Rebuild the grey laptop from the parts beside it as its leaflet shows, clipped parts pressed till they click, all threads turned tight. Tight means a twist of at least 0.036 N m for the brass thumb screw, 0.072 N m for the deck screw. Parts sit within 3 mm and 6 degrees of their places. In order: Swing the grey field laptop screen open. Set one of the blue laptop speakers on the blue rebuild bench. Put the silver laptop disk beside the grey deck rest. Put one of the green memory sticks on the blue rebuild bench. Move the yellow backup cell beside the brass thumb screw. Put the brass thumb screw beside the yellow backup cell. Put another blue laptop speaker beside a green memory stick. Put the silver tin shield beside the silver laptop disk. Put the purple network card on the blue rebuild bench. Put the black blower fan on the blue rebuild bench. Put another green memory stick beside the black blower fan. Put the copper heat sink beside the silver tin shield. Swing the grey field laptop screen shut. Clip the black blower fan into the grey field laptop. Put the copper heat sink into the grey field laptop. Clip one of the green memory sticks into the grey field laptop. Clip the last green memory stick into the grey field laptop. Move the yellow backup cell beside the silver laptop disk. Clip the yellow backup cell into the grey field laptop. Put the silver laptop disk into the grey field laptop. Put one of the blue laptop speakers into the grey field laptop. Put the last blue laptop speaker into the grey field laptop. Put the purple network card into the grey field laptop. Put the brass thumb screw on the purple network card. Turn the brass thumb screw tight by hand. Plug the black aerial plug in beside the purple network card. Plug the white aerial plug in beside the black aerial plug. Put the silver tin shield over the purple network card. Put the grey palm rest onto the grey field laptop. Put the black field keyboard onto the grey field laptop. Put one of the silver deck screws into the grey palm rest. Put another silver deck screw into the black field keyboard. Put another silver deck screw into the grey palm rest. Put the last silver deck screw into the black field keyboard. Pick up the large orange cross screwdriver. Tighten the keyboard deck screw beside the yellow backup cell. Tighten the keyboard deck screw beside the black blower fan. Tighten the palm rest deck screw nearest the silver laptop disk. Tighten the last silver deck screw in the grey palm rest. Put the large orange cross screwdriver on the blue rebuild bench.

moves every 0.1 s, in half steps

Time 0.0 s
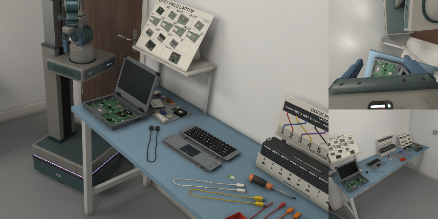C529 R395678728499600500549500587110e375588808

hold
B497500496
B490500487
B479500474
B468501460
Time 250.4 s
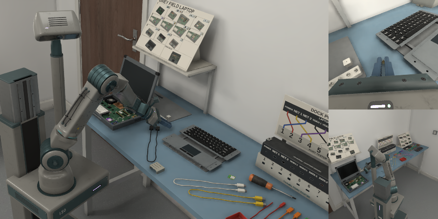C529 R533743653584553511514499401007e455653587

R497466501
R493444501500504504500
R484432500501510510500
R458446502501522523500
R428470501502534538500
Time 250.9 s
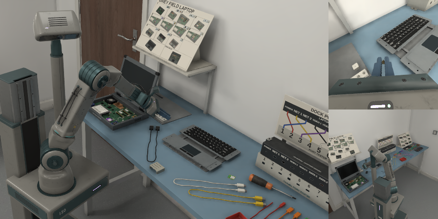C529 R529730653580560505506501400007e446648585

R403494505505546549500
R384506506509554558500
R375512510513560562500
R370510511520562562500
R370508514527562559500
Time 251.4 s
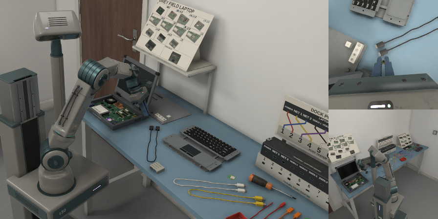C529 R499730655538591485457503410007e446648587

R376508517531562554500
R397516516528552543500
R424526512524538532500
R458530506513522519500
R484526500505510507500
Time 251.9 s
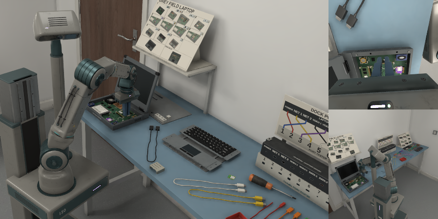C529 R476735659501600499425500434007e444646583

R498516499
hold
R500500500
hold
hold
R501504498
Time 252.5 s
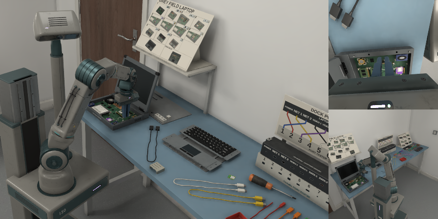C529 R475737659500600499424500435007e444646583

R501506498
R503510499
R503514499
R503512499
R501508498
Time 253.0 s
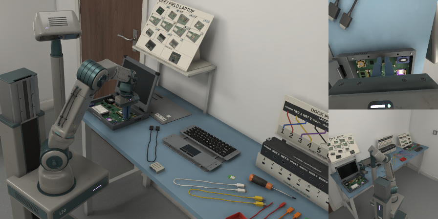C529 R476740659500600499424500435007e445647584

hold
hold
hold
R501500498
R502500497
R505500496
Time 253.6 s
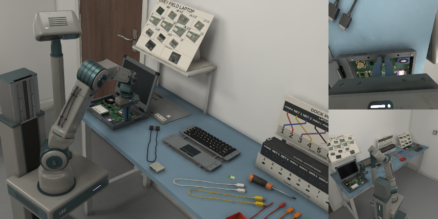C529 R476740658500600499424500435007e445647584

R505500496
R505500496
R500500500
hold
hold
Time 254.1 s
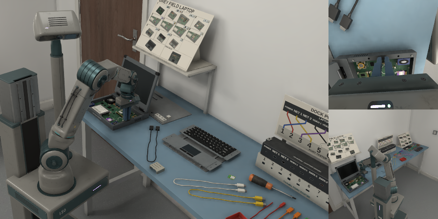C529 R477741658500600499424500435007e446647583

hold
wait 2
R498500499500500500508
hold
R500498500
R500498500500500500508
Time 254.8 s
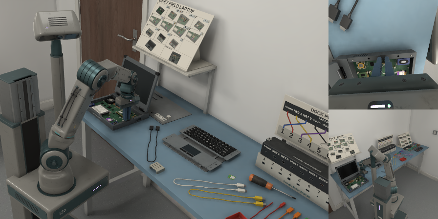C529 R477740658500600499424500435008e446647583

R501500498
R502500497
hold
R505498496
hold
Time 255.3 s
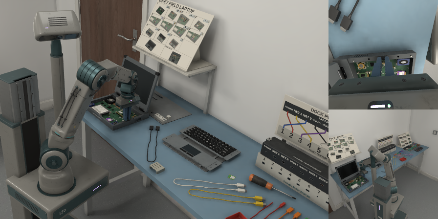C529 R477740657500600499424500435008e445647583

R505500496500500500508
R502498497
R501494498
R497488501
R496486503
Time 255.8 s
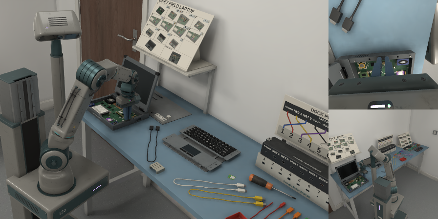C529 R477738657500600499424500435008e445647583

R499490502
R500496500
hold
hold
R499488502500498500490
R496476503500492500500
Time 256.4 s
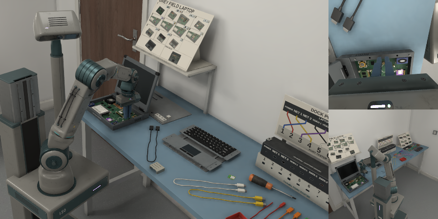C529 R477737657500600499424500435008e444646582

R488470505500474500500
R479472509500454500500
R468480516500432500500
R460492519500418500500
R457500519501412503500
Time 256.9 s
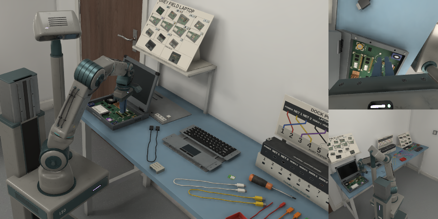C529 R470731660500600499463499407007e444646581

R457500519501410503500
R459500520502408501500
R459500520502410501500
R460504519500416500500
R465512517500424500500
